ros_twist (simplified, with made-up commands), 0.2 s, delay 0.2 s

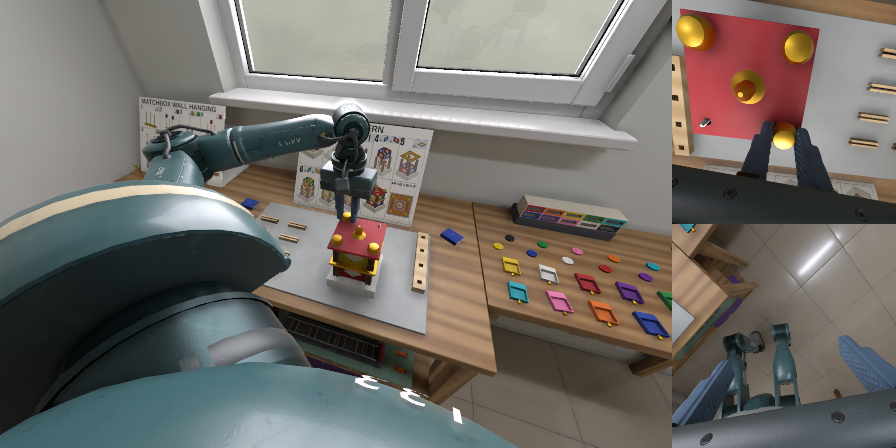R 361 -208 382, 0 0 -100, 0 -100 0, 110. L 393 370 169, 0 0 -100, -43 91 0, 23. Base. Head 48 42. Camera 85 62 531, 49 56 -67, 75 -66 0

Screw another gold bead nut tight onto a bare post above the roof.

right_twist: {linear: {x: 0.000, y: 0.000, z: 0.000}, angular: {x: 0.00, y: 0.00, z: 0.00}}
right_gripper: {position: 0.110}
left_twist: {linear: {x: 0.000, y: 0.000, z: 0.000}, angular: {x: 0.02, y: -0.01, z: 0.04}}
left_gripper: {position: 0.033}
cmd_vel: {linear: {x: 0.000, y: 0.000}, angular: {z: 0.00}}
head: {pan: 0.00, tilt: 0.00}
